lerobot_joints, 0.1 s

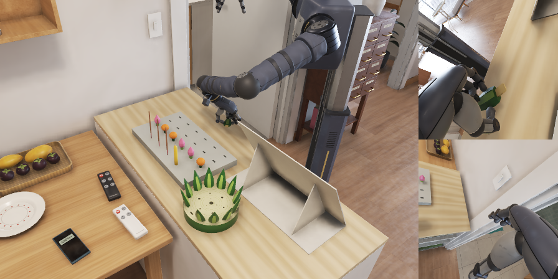R joints 145 56 -112 136 92 -78 78, 402 -181 455, 0 0 -100, 100 0 0, 96, tips 15 -12 123, 21 106 124, 4 106 125, -13 107 122, -28 104 102. L joints 66 31 -98 85 101 -90 -133, 394 159 51, -1 -5 -100, 100 -7 -1, 18, tips 17 -23 107, 17 -70 108, 6 -44 67, -10 -42 60, -22 -40 54. Torso joints 821. Base. Camera 412 1485 959, 4 -80 -60, -100 -6 2
{"right_j1.pos": 144.7, "right_j2.pos": 55.9, "right_j3.pos": -112.1, "right_j4.pos": 135.7, "right_j5.pos": 91.8, "right_j6.pos": -78.0, "right_j7.pos": 77.7, "right_grip.pos": 100, "right_thumb_x.pos": 14.9, "right_thumb_y.pos": -12.0, "right_thumb_z.pos": 123.1, "right_index_x.pos": 21.1, "right_index_y.pos": 105.7, "right_index_z.pos": 124.2, "right_middle_x.pos": 4.0, "right_middle_y.pos": 106.2, "right_middle_z.pos": 125.3, "right_ring_x.pos": -12.5, "right_ring_y.pos": 106.7, "right_ring_z.pos": 121.6, "right_little_x.pos": -28.2, "right_little_y.pos": 104.4, "right_little_z.pos": 102.2, "left_j1.pos": 65.8, "left_j2.pos": 31.5, "left_j3.pos": -98.4, "left_j4.pos": 84.7, "left_j5.pos": 101.4, "left_j6.pos": -89.8, "left_j7.pos": -132.7, "left_grip.pos": 19, "left_thumb_x.pos": 16.5, "left_thumb_y.pos": -23.4, "left_thumb_z.pos": 106.7, "left_index_x.pos": 16.9, "left_index_y.pos": -70.0, "left_index_z.pos": 107.6, "left_middle_x.pos": 6.2, "left_middle_y.pos": -43.6, "left_middle_z.pos": 67.2, "left_ring_x.pos": -9.8, "left_ring_y.pos": -41.5, "left_ring_z.pos": 59.6, "left_little_x.pos": -21.7, "left_little_y.pos": -40.3, "left_little_z.pos": 54.0, "t1.pos": 821.3, "forward.pos": 0.0, "left.pos": 0.0, "turn_left.pos": 0.0}

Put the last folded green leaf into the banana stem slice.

{"right_j1.pos": 144.8, "right_j2.pos": 55.9, "right_j3.pos": -112.0, "right_j4.pos": 135.7, "right_j5.pos": 91.8, "right_j6.pos": -78.0, "right_j7.pos": 77.8, "right_grip.pos": 100, "right_thumb_x.pos": 14.9, "right_thumb_y.pos": -11.9, "right_thumb_z.pos": 123.1, "right_index_x.pos": 21.1, "right_index_y.pos": 105.6, "right_index_z.pos": 124.3, "right_middle_x.pos": 3.9, "right_middle_y.pos": 106.2, "right_middle_z.pos": 125.3, "right_ring_x.pos": -12.6, "right_ring_y.pos": 106.7, "right_ring_z.pos": 121.6, "right_little_x.pos": -28.2, "right_little_y.pos": 104.3, "right_little_z.pos": 102.2, "left_j1.pos": 63.4, "left_j2.pos": 34.1, "left_j3.pos": -94.0, "left_j4.pos": 84.7, "left_j5.pos": 105.0, "left_j6.pos": -83.8, "left_j7.pos": -124.3, "left_grip.pos": 4, "left_thumb_x.pos": 16.6, "left_thumb_y.pos": -25.8, "left_thumb_z.pos": 106.2, "left_index_x.pos": 17.9, "left_index_y.pos": -66.0, "left_index_z.pos": 106.6, "left_middle_x.pos": 6.2, "left_middle_y.pos": -44.6, "left_middle_z.pos": 67.2, "left_ring_x.pos": -9.9, "left_ring_y.pos": -42.0, "left_ring_z.pos": 59.3, "left_little_x.pos": -20.8, "left_little_y.pos": -40.3, "left_little_z.pos": 54.9, "t1.pos": 821.3, "forward.pos": 0.0, "left.pos": 0.0, "turn_left.pos": 0.0}
